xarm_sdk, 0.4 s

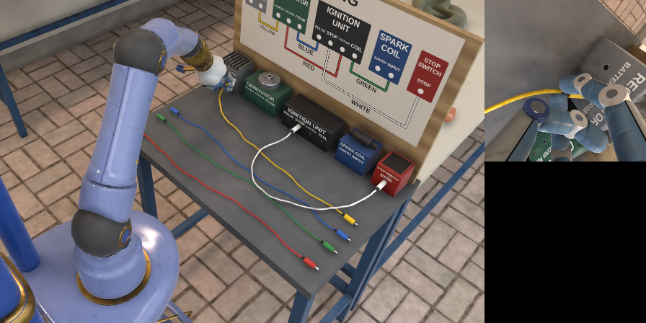R 640 242 34, 55 -1 -83, 83 0 55, 15, tips 0 28 99, 8 -2 145, -8 -3 145. Base. Camera -163 -534 910, 52 44 -73, 69 -72 5
arm.set_servo_cartesian([639.5, 241.7, 34.1, 146.6, 0.3, 89.9])
arm.set_gripper_position(87)
arm.move_thumb(0.0, 28.1, 99.3)
arm.move_index(8.5, -2.5, 144.7)
arm.move_middle(-8.3, -3.0, 144.5)
base.move(0.0, 0.0, 0.0)

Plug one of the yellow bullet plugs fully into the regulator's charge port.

arm.set_servo_cartesian([639.6, 240.4, 33.9, 146.3, 0.3, 89.8])
arm.set_gripper_position(53)
arm.move_thumb(0.0, 28.0, 99.4)
arm.move_index(0.8, 3.3, 141.5)
arm.move_middle(-3.7, 3.3, 142.2)
base.move(0.3, 0.0, 0.0)
